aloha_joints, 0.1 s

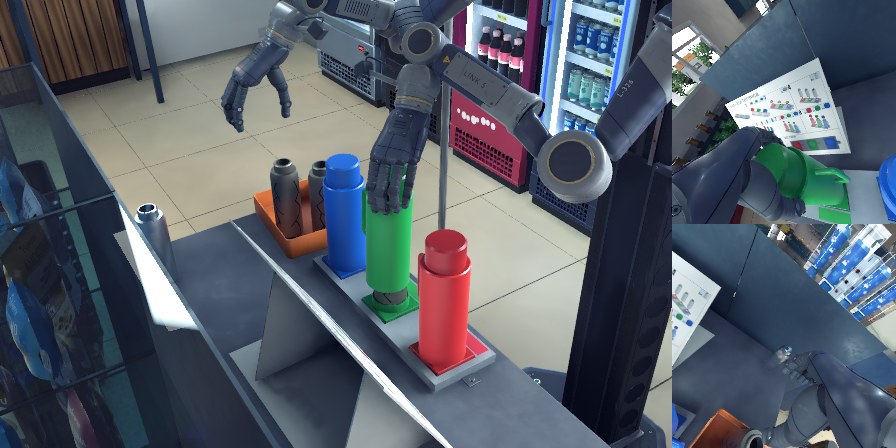R joints 58 53 -60 90 42 -77 11, 567 -325 303, 0 0 -100, 100 2 0, 79, tips 15 0 124, 21 94 125, 4 93 125, -12 94 122, -28 94 107. L joints -12 47 -58 83 1 -115 93, 463 -39 252, 0 0 -100, -83 -56 0, 69, tips 16 -5 125, 21 -89 125, 4 -88 125, -13 -83 122, -27 -81 111. Torso joints 796. Base. Camera 955 801 844, -35 -75 -55, -89 45 -6
[-0.205, 0.817, -1.007, 1.454, 0.016, -2.005, 1.623, 0.71, 0.016, -0.005, 0.125, 0.021, -0.089, 0.125, 0.004, -0.088, 0.125, -0.013, -0.083, 0.122, -0.027, -0.081, 0.111, 1.005, 0.926, -1.041, 1.570, 0.729, -1.348, 0.189, 0.82, 0.015, 0.000, 0.124, 0.021, 0.094, 0.125, 0.004, 0.093, 0.125, -0.012, 0.094, 0.122, -0.028, 0.094, 0.107, 0.796, 0.000, 0.000, 0.000]

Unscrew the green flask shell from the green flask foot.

[-0.148, 0.866, -1.036, 1.552, 0.077, -2.005, 1.495, 0.56, 0.015, -0.028, 0.123, 0.021, -0.074, 0.125, 0.005, -0.079, 0.124, -0.013, -0.083, 0.122, -0.028, -0.085, 0.109, 1.006, 0.925, -1.042, 1.569, 0.728, -1.347, 0.189, 0.82, 0.015, 0.000, 0.124, 0.022, 0.094, 0.125, 0.004, 0.093, 0.125, -0.012, 0.094, 0.122, -0.028, 0.095, 0.108, 0.797, 0.000, 0.000, 0.000]
